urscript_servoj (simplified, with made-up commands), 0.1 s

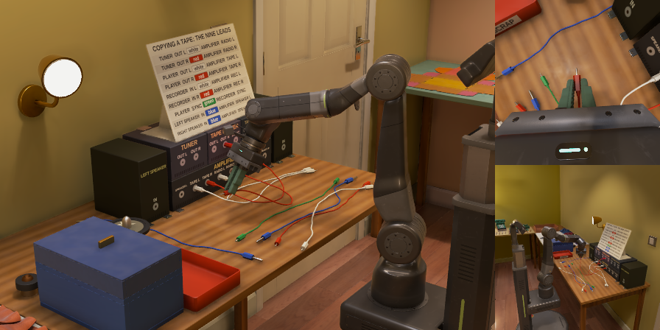R joints -19 15 87 26 60 -58, 496 181 910, 19 47 -86, 93 -38 0, 11. Torso joints 242. Base. Camera -775 1728 1738, 58 -74 -35, -79 -62 -1
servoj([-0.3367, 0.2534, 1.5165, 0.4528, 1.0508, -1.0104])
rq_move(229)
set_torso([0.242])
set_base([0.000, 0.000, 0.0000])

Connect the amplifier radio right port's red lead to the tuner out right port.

servoj([-0.3398, 0.2331, 1.4875, 0.3885, 1.0243, -0.8242])
rq_move(254)
